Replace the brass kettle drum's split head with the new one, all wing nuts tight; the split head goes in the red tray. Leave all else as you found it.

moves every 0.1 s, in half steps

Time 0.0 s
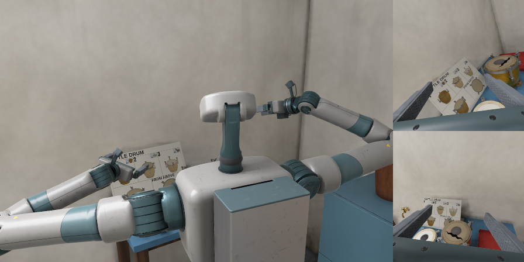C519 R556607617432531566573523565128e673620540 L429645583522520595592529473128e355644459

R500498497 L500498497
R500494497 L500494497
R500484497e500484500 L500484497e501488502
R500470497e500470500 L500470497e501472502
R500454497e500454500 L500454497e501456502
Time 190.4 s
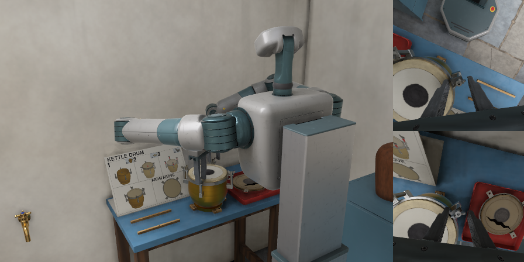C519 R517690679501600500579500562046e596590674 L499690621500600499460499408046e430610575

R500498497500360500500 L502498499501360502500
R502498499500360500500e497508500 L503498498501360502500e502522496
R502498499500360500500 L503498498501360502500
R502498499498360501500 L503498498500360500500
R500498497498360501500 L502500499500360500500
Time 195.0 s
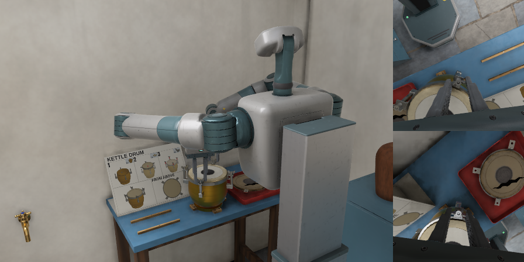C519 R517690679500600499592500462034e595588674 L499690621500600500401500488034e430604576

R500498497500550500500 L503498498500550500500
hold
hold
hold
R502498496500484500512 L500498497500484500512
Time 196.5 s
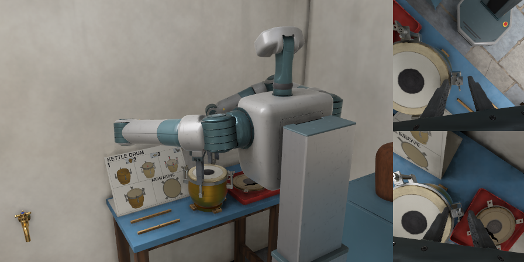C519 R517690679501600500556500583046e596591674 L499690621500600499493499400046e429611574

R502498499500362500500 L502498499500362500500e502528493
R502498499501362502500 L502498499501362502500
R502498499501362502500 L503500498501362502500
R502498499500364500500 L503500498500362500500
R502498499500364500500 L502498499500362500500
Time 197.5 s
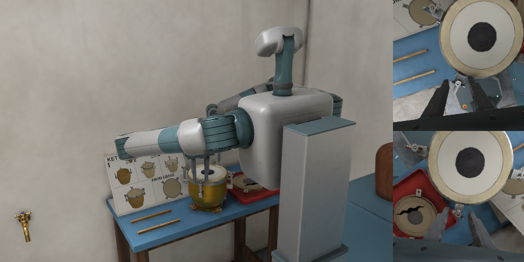C519 R517690679500600500401500512046e597593674 L499690621501600500591499541046e431625571

R502498499500362500500 L502498499500362500500
R502498499500362500500 L502498499500362500500
R502498499500370500500 L502498499501370502500
R503498498500408500500 L500498497501408502500
L502500496498452501500
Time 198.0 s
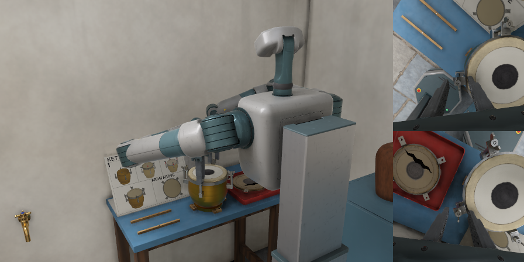C519 R517690679500600500433500425046e598595674 L499690621500600501519499598046e433632569

L502498499500484500500
hold
hold
hold
R500498497502516499460e493496498 L500498497500516500460
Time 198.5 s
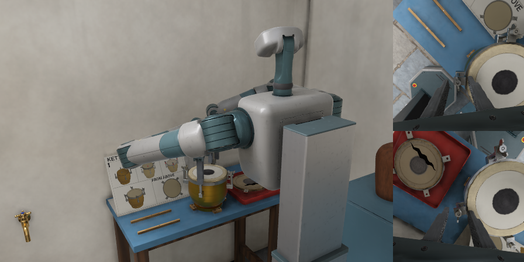C519 R517690679500600500438500422046e598595674 L499690621500600501512499599046e433632569

R500498497502536499460 L500498497500538500460
R500498497500572500460 L502498499500574500468
R500498497500604500486 L501498502500606500500
R500498497500628500500e493496498 L501498502500628500500
R502498499500636500500 L501498502500636500500
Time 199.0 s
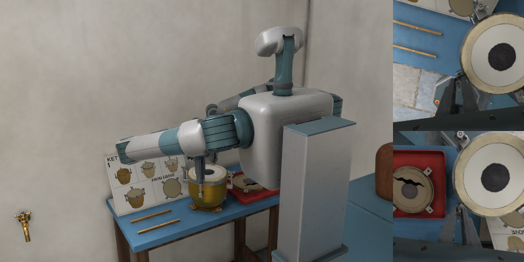C519 R517690679500600500403500475014e597594674 L499690621500600500570500571014e432628570

R502498499500638500500 L501500502502640499500e492462509
R502498499501638502500 L503500500502640499500
R502498499501638502500 L503500500502640499500
R502498499501638502500 L503500500502640499500
R502498499498638501500e494498499 L503500500502640499500
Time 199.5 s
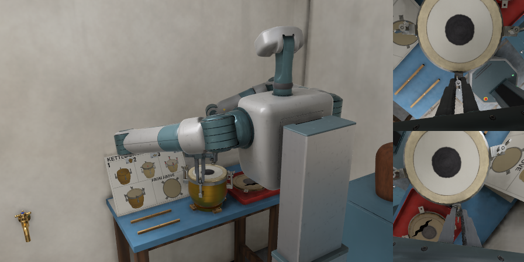C519 R517690679500600500429500570014e597593674 L499690621500600500597500476014e430621572

R502498499500638500500 L503500500500640500500
R502498499500638500500 L503500500500640500500
R503498498500638500500 L503500500500638500500e499468511
R503498498501638502500 L503500500500638500500
R503498498500638500500e492496499 L503500500500640500500
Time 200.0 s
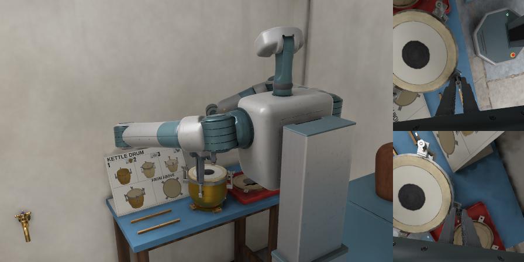C519 R517690679500600500523500597014e596592674 L499690621500600500529500404014e429614574

R503500498500638500500 L503500500500640500500
R502500496500638500500 L503500500499640498500
R502500496500638500500 L503500500499638498500
R502500496500636500500e490494497 L503500500500638500500
R502500496500636500500 L503500500500640500500
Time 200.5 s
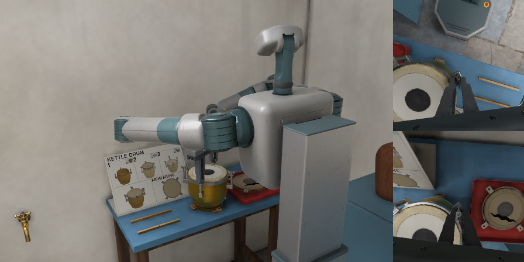C519 R517690679500600500595500531014e596590674 L499690621500600500433500426014e429608575

R502500496500638500500 L503500500500640500500
R502500496499638498500 L503500500500640500500e503472510
R502500496499630498500 L502500499500632500500
R502500499500592500500 L502500499500592500500
R502500499500548500500 L502500499500548500500
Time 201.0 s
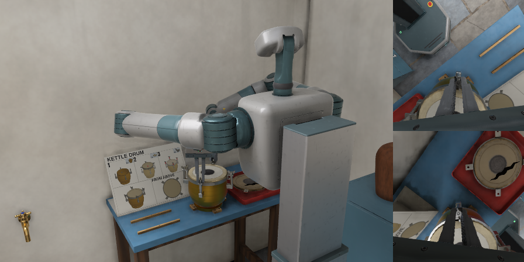C519 R517690679500600500584500446013e595588674 L499690621500600500400500507014e430603577

hold
hold
hold
R503500500500484500533 L502500499500486500532
R503500500500464500500 L502500499500466500500
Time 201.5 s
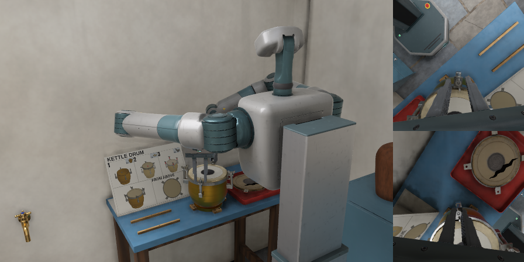C519 R517691679500600500584500446028e595588674 L499690621500600500400500506046e430603577

R502500499500426500500 L502498499500430500500
R502496499500394500500e494508499 L502498499500400500500
R502496496500372500500 L500498497500378500500
R503498498500366500500 L500498497501372502500
R500498497500364500500 L502498496501370502500e502524496
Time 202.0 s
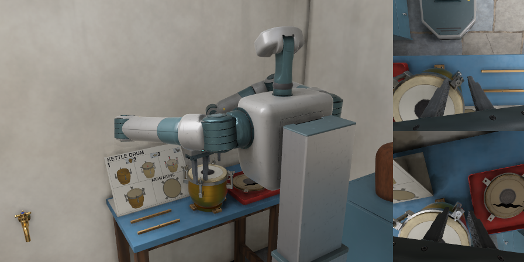C519 R517691679500600500597500525046e595589674 L499690621500600499425499434046e430607576

R502498499500364500500 L503498498500370500500
R502498499500362500500 L502498499502368499500
R502498499500362500500 L500500497500368500500
R500498497500362500500e497508500 L500498497501370502500e501522494
R500498497500364500500 L503500498500370500500
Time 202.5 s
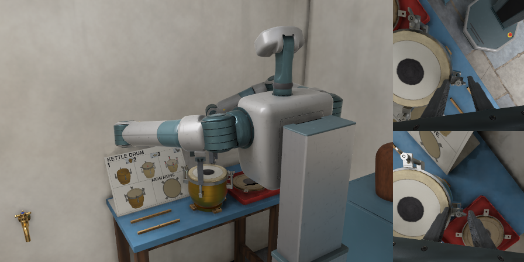C519 R517691679501600500529500596046e596591674 L499690621500600499513499401046e429612574

R500498497498364501500 L502498499501370502500
R502498499498364501500 L502498499500368500500
R502498499500362500500 L502498499500370500500
R502498499500362500500e497506500 L502498499500370500500e502526493
R500498497500362500500 L500500497501370502500
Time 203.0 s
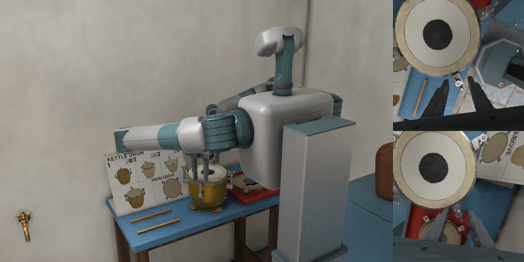C519 R517691679500600500433500575046e597593674 L499690621501600499589499455046e430618572

R502498499500364500500 L500498497501368502500
R502498499500364500500 L502498499501368502500
R502498499500364500500 L502498499500370500500
R502498499500362500500e494506499 L502500499500370500500e505526493
R502498499500362500500 L502500499500370500500
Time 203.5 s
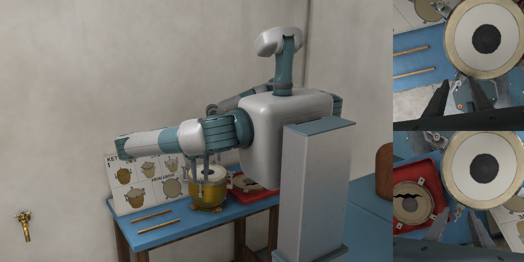C519 R517691679500600500402500482046e597594674 L499690621501600500587499549046e431625570

R500498497500362500500 L500500497501368502500
R500498497500364500500 L502498496501370502500
R502498499500364500500 L503498498501370502500
R502498499500370500500e492504499 L502498499500376500500
R502498499500408500500 L502498499500412500500
